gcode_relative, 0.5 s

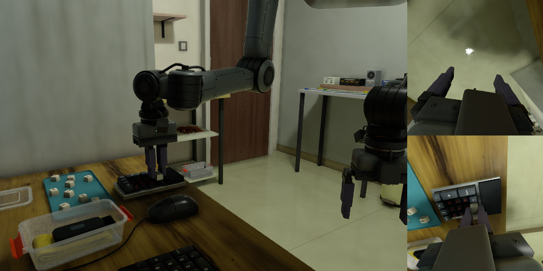R 262 -484 46, 0 0 -100, -70 71 0, 16. L 320 -11 19, 0 0 -100, 0 -100 0, 94. Base. Camera 910 -208 308, -94 -23 -24, -23 97 -1

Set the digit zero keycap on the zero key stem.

T1 G91 G1 X-0.8 Y-0.1 Z-4.2 A0.0 B0.0 C0.2 S26.3
